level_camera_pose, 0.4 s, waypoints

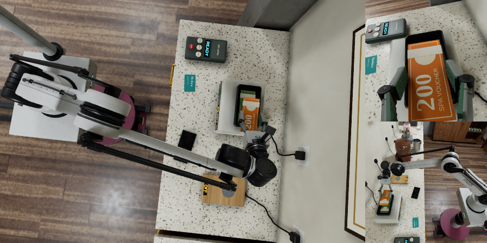R 283 846 99, 9 58 81, 99 0 -11, 63. Base. Camera 1039, 1 100 9, 100 -1 0
R571712275509558581599500489063 B500500500

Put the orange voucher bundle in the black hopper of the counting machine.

R572715285509558581599500489054 B499500500
